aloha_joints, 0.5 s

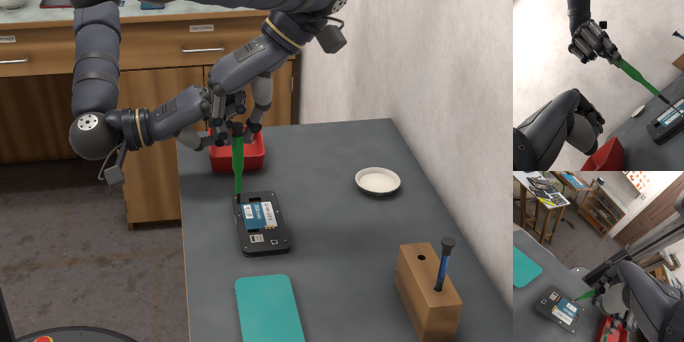R joints 75 15 -104 74 107 -97 -139, 429 -91 1026, -4 1 -100, -95 -31 3, 1, tips 16 37 124, 16 61 125, 7 45 63, -10 43 56, -22 42 51. L joints 13 10 -85 77 -82 -93 102, 419 21 961, 83 26 -49, -51 2 -86, 0, tips 21 -44 81, 17 -48 124, 6 -44 74, -10 -40 66, -23 -38 60. Torso joints 920. Base. Camera 509 -868 1489, -6 83 -56, 100 7 -1
[0.224, 0.180, -1.486, 1.349, -1.425, -1.630, 1.788, 0.00, 0.021, -0.044, 0.081, 0.017, -0.048, 0.124, 0.006, -0.044, 0.074, -0.010, -0.040, 0.066, -0.023, -0.038, 0.060, 1.308, 0.267, -1.815, 1.298, 1.870, -1.700, -2.428, 0.01, 0.016, 0.037, 0.124, 0.016, 0.061, 0.125, 0.007, 0.045, 0.063, -0.010, 0.043, 0.056, -0.022, 0.042, 0.051, 0.920, 0.000, 0.000, 0.000]

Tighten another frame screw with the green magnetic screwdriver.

[0.224, 0.180, -1.486, 1.348, -1.425, -1.630, 1.789, 0.00, 0.021, -0.044, 0.081, 0.017, -0.048, 0.125, 0.006, -0.044, 0.075, -0.010, -0.040, 0.066, -0.023, -0.038, 0.060, 1.303, 0.263, -1.816, 1.290, 1.867, -1.698, -2.430, 0.00, 0.018, 0.055, 0.117, 0.019, 0.044, 0.118, 0.007, 0.045, 0.063, -0.010, 0.042, 0.056, -0.021, 0.041, 0.051, 0.920, 0.000, 0.000, 0.000]
